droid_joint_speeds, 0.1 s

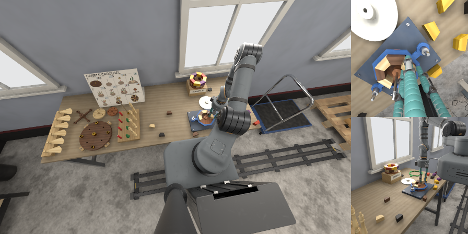R joints 44 -18 61 128 2 -10 -23, 414 -222 77, -1 0 -100, 1 -100 0, 38. Torso joints 903. Base. Camera 3 159 937, 46 -7 -89, -16 -99 0

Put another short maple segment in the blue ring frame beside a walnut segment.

[0.00, 0.00, 0.08, -0.05, 0.01, -0.03, 0.00, 1.00, 0.000, 0.000, 0.000, 0.00]
